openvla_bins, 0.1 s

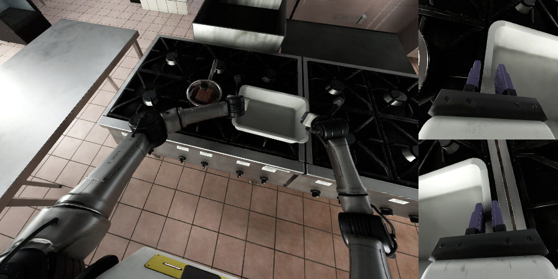R 473 -108 668, 15 -42 90, 95 30 -2, 16. L 147 -197 700, 26 -39 88, 96 23 -18, 30. Base. Camera 698, 0 -42 -91

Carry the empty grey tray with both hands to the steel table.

128 128 128 128 128 128 35 128 128 130 128 128 128 73 128 128 128
